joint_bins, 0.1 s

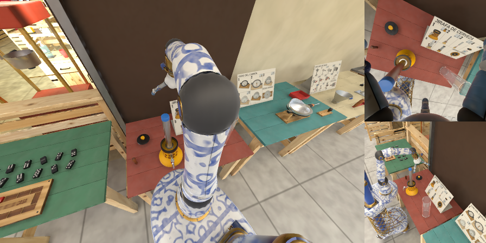R joints 22 1 -4 99 1 59 91, 473 -193 487, 32 -14 -94, -45 -89 -2, 142, tips 0 -109 127, 96 55 128, -96 55 129. Torso joints 571. Base. Camera 3 104 873, 54 -40 -74, -60 -80 0

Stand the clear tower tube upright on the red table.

132 132 125 127 129 112 85 255 128 128 128 128 128 128 128 128 128 128 128 128 128
